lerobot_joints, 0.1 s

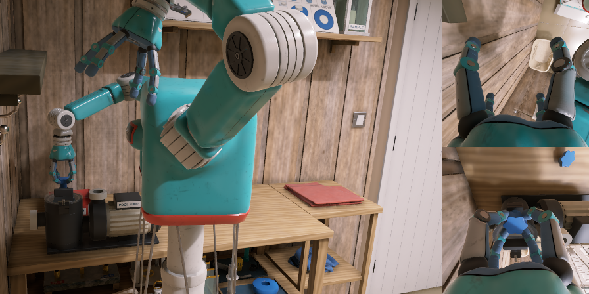R joints 48 85 -67 110 85 -70 -106, 379 -433 211, -1 0 -100, -80 60 1, 29, tips 0 -22 122, 22 0 122, 0 20 121, -21 0 122. L joints 46 124 26 131 -38 106 -62, 177 328 633, 40 14 -91, -43 -84 -32, 126, tips 0 73 123, 73 0 123, 0 -73 123, -73 0 123. Torso joints 657. Base. Camera 147 1075 709, -20 -95 -23, -98 19 6
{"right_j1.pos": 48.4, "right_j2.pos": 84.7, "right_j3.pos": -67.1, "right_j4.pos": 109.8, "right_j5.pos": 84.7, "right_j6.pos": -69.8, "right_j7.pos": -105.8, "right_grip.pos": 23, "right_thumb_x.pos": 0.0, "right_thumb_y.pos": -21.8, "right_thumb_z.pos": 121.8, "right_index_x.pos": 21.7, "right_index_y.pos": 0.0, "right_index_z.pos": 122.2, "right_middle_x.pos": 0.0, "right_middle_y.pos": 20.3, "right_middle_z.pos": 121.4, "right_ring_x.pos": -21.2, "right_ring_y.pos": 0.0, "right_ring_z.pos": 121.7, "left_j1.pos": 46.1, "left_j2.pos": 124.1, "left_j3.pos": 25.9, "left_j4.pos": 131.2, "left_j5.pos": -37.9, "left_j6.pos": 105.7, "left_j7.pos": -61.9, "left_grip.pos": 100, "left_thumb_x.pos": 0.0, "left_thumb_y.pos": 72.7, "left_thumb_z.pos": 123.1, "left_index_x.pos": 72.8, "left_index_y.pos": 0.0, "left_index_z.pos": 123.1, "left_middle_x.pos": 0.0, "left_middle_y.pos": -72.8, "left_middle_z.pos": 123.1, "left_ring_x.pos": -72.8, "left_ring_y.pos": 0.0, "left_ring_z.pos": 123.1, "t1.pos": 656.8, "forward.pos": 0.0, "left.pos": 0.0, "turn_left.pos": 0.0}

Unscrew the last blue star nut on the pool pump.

{"right_j1.pos": 50.0, "right_j2.pos": 85.0, "right_j3.pos": -69.0, "right_j4.pos": 109.9, "right_j5.pos": 84.7, "right_j6.pos": -69.4, "right_j7.pos": -133.5, "right_grip.pos": 11, "right_thumb_x.pos": 0.0, "right_thumb_y.pos": 4.4, "right_thumb_z.pos": 105.9, "right_index_x.pos": -15.8, "right_index_y.pos": 0.0, "right_index_z.pos": 94.4, "right_middle_x.pos": 0.0, "right_middle_y.pos": -14.3, "right_middle_z.pos": 97.0, "right_ring_x.pos": 13.8, "right_ring_y.pos": 0.0, "right_ring_z.pos": 96.8, "left_j1.pos": 46.0, "left_j2.pos": 124.2, "left_j3.pos": 25.9, "left_j4.pos": 131.2, "left_j5.pos": -37.9, "left_j6.pos": 105.5, "left_j7.pos": -61.9, "left_grip.pos": 100, "left_thumb_x.pos": 0.0, "left_thumb_y.pos": 72.7, "left_thumb_z.pos": 123.1, "left_index_x.pos": 72.8, "left_index_y.pos": 0.0, "left_index_z.pos": 123.1, "left_middle_x.pos": 0.0, "left_middle_y.pos": -72.8, "left_middle_z.pos": 123.1, "left_ring_x.pos": -72.8, "left_ring_y.pos": 0.0, "left_ring_z.pos": 123.1, "t1.pos": 657.1, "forward.pos": 0.0, "left.pos": 0.0, "turn_left.pos": 0.0}
